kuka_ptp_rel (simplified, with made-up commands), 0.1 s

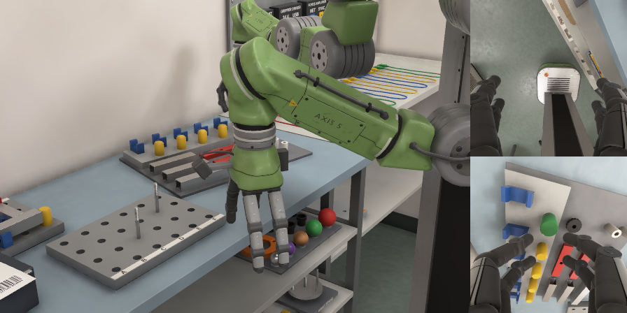R joints 83 13 66 20 143 130 -75, 184 -681 98, 15 12 -98, -60 80 0, 40, tips 18 -28 147, 18 28 147, -18 28 147, -18 -27 147. L joints -17 -50 95 72 110 159 -143, 373 109 154, 0 0 -100, 0 -100 0, 126, tips 18 74 147, 18 -74 147, -18 -74 147, -18 74 147. Torso joints 766. Base. Camera 603 868 606, -24 -90 -38, -96 26 -2

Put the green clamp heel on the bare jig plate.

R: PTP_REL {A1 0.05, A2 -0.21, A3 -1.11, A4 0.59, A5 0.73, A6 -1.18, A7 0.59}
R: GRIP(39.5)
